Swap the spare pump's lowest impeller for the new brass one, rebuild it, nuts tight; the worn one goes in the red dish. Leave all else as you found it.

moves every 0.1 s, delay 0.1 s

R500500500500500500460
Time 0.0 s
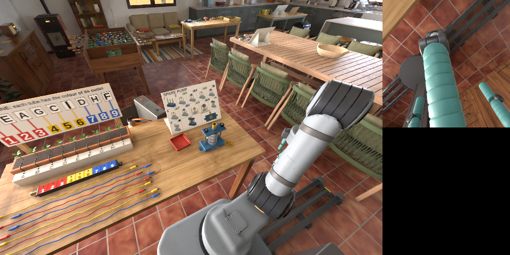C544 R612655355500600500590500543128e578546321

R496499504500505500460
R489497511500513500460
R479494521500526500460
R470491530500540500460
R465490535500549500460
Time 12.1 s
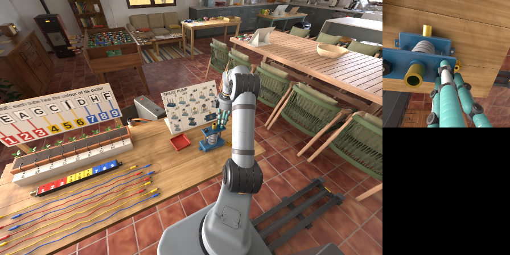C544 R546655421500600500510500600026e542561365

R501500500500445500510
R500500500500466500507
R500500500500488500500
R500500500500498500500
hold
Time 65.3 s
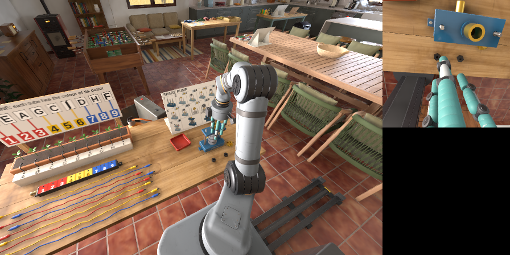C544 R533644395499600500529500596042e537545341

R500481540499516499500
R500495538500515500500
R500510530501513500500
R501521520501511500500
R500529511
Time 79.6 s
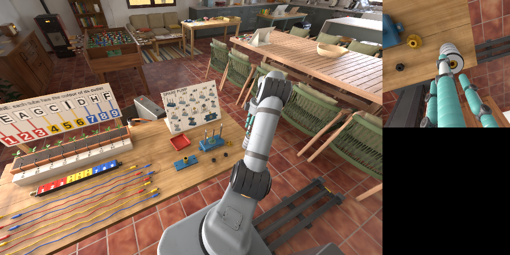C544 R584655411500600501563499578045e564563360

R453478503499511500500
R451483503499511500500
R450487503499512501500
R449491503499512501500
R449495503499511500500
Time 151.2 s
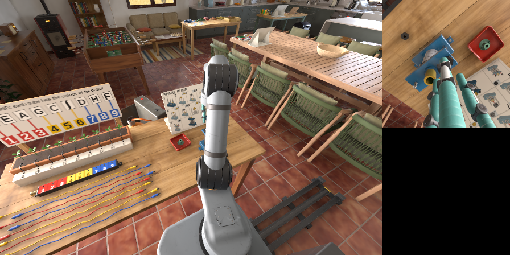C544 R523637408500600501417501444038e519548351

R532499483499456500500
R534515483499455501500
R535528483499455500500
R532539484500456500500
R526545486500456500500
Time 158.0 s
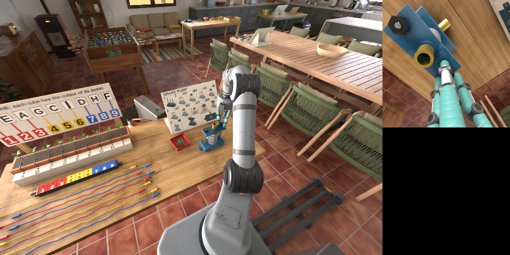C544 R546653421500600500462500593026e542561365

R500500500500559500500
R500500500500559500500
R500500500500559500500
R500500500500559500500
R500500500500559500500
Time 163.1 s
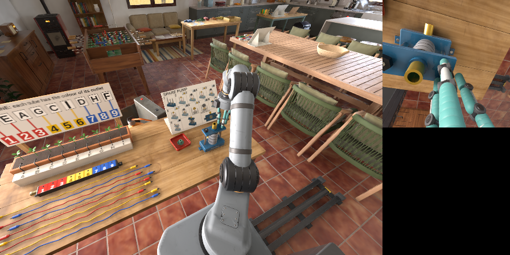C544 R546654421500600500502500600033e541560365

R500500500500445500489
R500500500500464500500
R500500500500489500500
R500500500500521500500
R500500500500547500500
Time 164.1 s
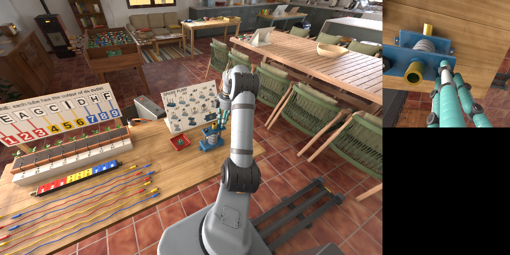C544 R546654421500600500528500596026e540561365

R500500501500559500500
R500500501500559500500
R500500501500559500500
R500500501500559500500
R500500501500559500500
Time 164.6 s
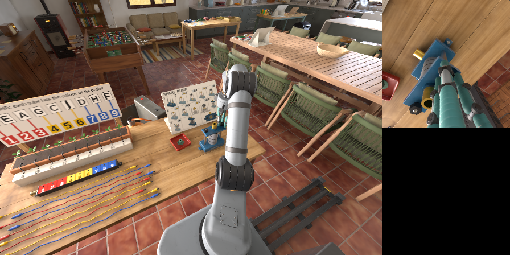C544 R546654421500600500599500517026e538560366

R500500501500560500500
R500500501500559500500
R500500501500559500500
R501500501500559500500
R501500501500559500500
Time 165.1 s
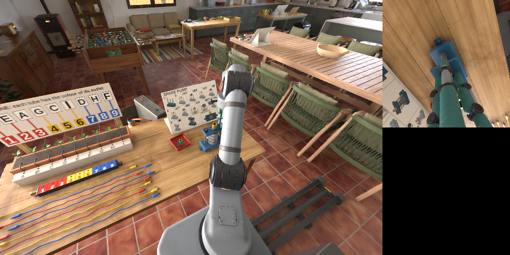C544 R546654421500600500558500419026e535560367

R501500501500559500500
R501500501500560500500
R501500501500559500500
R501500500500559500500
R501500500500559500500
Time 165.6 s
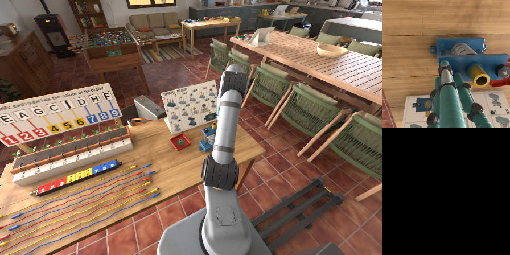C544 R546654421500600500452500412026e533561367

R501500500500560500500e497501500
R500500500500555500510
R500500500500534500507
R500500500499512500500
hold
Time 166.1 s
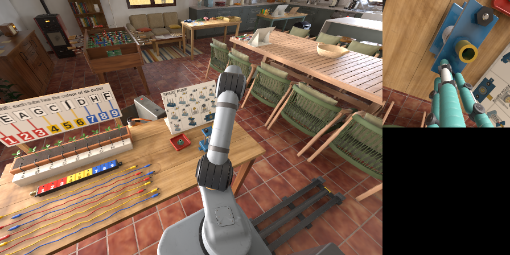C544 R546654421500600501401500490033e530561367

R500501500500500500500
hold
hold
hold
hold
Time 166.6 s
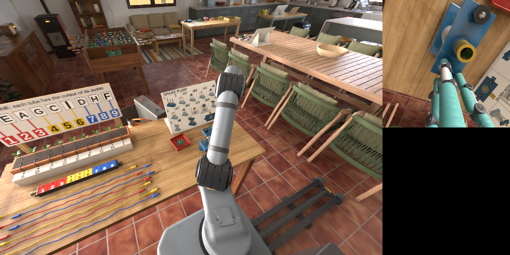C544 R546654421500600500400500492033e530562367

R500500500500475500500
R500499500500450500500
R501499500500442500500
R501500500500441500500
R500500500500441500500
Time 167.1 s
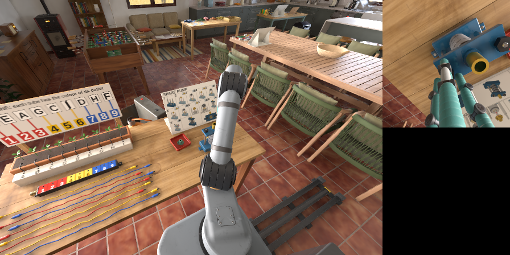C544 R546654421500600500429500429033e532561367

R499500500500441500500
R500500500500441500500
R500500500500441501500
R500500500500442501500
R500500500500442501500
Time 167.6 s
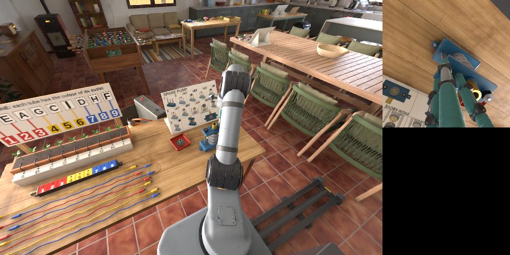C544 R546654421500600500533500406033e534560367

R500500500500441500500
R500500500500441500500
R500500500500441500500
R500500500500442501500
R500500500500441501500
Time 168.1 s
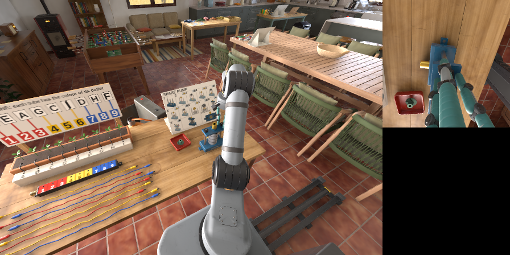C544 R546654421501600500599499488033e537560366

R500500500500441500500
R500500500500442500500
R500500500500441500500
R500500500500441500500
R500500500500441500500
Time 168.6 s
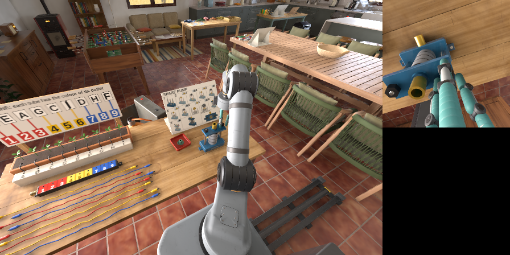C544 R546654421500600500554500584033e539560366

R500501500500442500500
R500501500500442500500
R500500500500441500500e506504499
R500499500500445500489
R501500499500464500500
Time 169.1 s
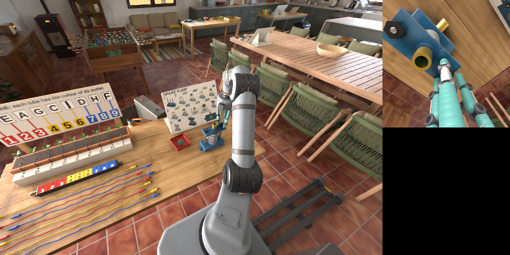C544 R546654421500600500450500586033e542561365

R500500500500489500500
R500500500500521500500
R500500501500547500500
R500500501500558500500
R500500501500559500500
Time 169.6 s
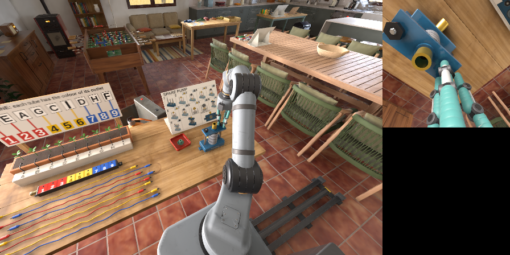C544 R546654421500600500472500596026e542561365

R500500501500559500500
R501500501500559500500
R501500501500559500500
R501500501500559500500
R501500500500560500500
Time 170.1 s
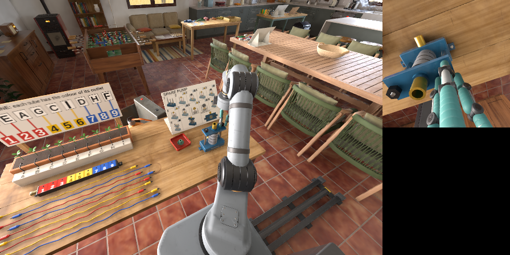C544 R546654421500600500574500567026e540560366

R501500500500559500500
R501500500500559500500
R501500500500559500500
R501500500500560500500
R501500500500560500500e499500501
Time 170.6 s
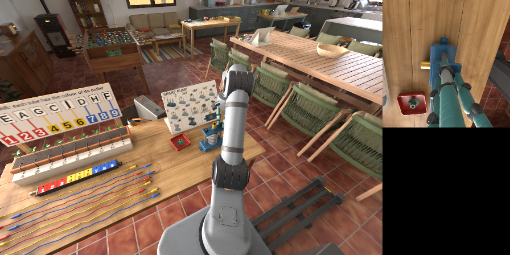C544 R546654421500600500593500462026e537560366

R501500500500559500500
R501500500500559500500
R500500500500559500500
R500500500500559500500
R500500500500559500500
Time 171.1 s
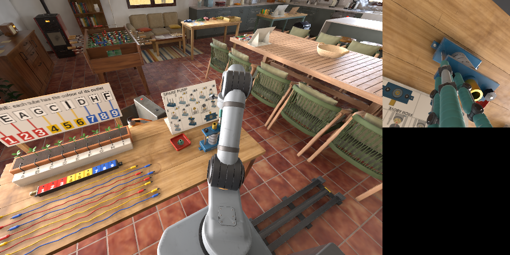C544 R546654421500600500506500400026e535560367

R500500500500559500500
R500500500500559500500
R500500500500559500500
R500500501500559500500
R500500501500555500510
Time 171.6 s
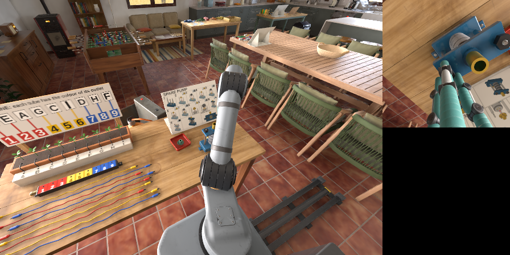C544 R546654421500600500413500451026e532561367

R500500501500535500507
hold
hold
hold
R500500500500500500500
hold
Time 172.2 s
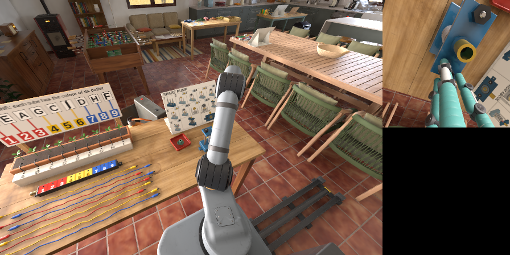C544 R546654421500600500400500492033e530562367

hold
R500500500500475500500
R500500499500450500500
R500500499500441500500
R500500500500442500500
R500500500500442500500
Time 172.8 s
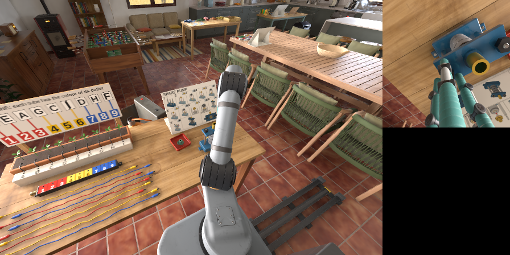C544 R546654421500600500430500429033e531561367

R500500500500441500500
R500500500500441500500
R500500500500441501500
R500500500500441501500
R500500500500441500500
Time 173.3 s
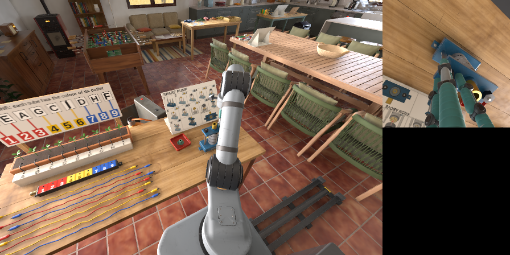C544 R546654421500600500533500405033e534560367

R500500500500441500500
R500500500500441500500
R500500500500442500500
R500500500499441500500
R500500500499441500500
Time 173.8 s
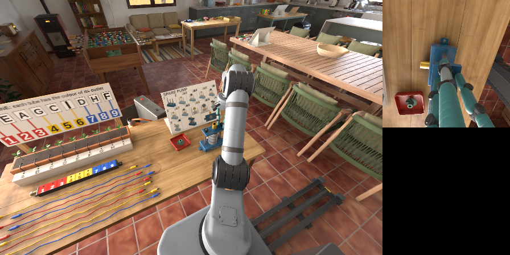C544 R546654421501600500599499488033e537560366

R500500500500441501500
R500500500500442501500e509502498
R500500499500442500500
R501500500500441500500
R500500500500441500500
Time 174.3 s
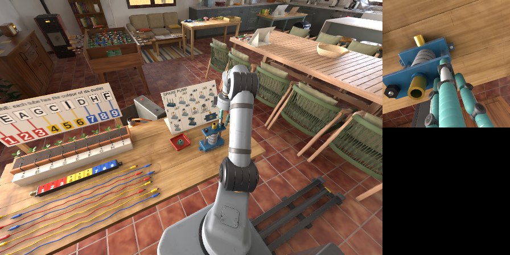C544 R546654421500600500555500584033e540560366

R500500500500441500500
R500500500500441500500
R500500500500442500500
R500500500500445500489
R500500500500464500500
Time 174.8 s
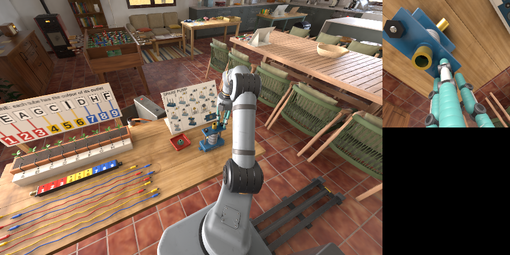C544 R546654421500600500450500586033e542561365

R500500500500489500500
R501500500500521500500
R501500500500547500500
R501500500500558500500
R501500500500560500500
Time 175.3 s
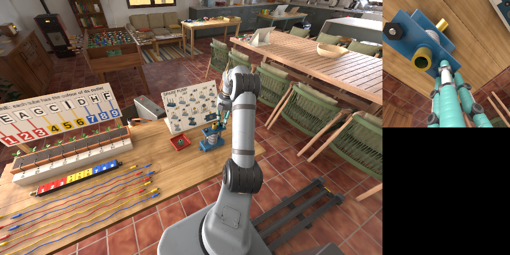C544 R546654421500600500472500596026e542561365

R501500500499560500500
R501500500499559500500
R500500500500559500500
R500500500500559500500
R500500500500559500500
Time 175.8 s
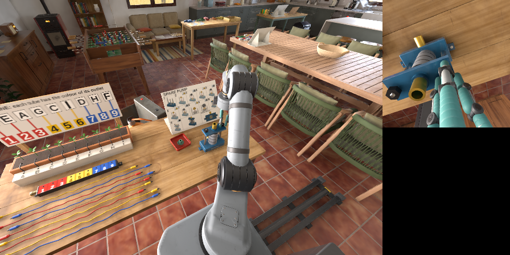C544 R546654421500600500574500567026e539560366

R500500500500559500500
R500500500500559500500e499500500
R500500500500560500500
R500500500500559500500
R500500500500559500500
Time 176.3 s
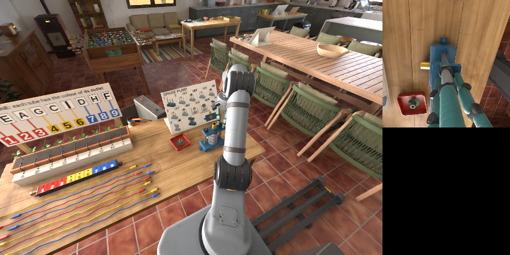C544 R546654421500600500592500462026e537560366

R500500500500560500500
R500500500500559500500
R500500501500559500500
R500500501500559500500
R500500501500559500500
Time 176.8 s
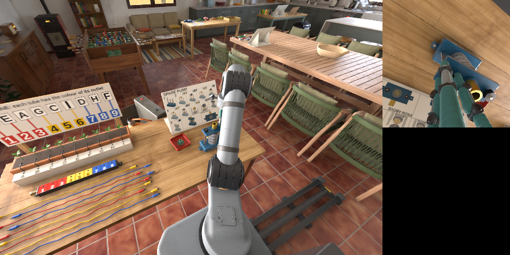C544 R546654421500600500506500400026e535560367

R500500501500559500500
R500500501500560500500
R500500501500560500500
R500500501500559500500
R500500501500555500510
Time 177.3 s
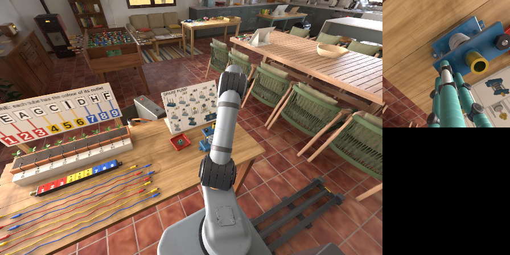C544 R546654421500600500412500452026e532561367

R501500501500534500507
R501500501500512500500
hold
hold
hold
R500500500500475500500
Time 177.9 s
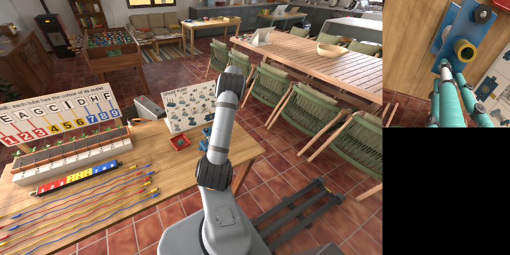C544 R546654421500600500400500492033e530562367

R500500500500450500500
R500500500500442500500
R500500500500441500500
R499500500500441500500
R500500500500441500500
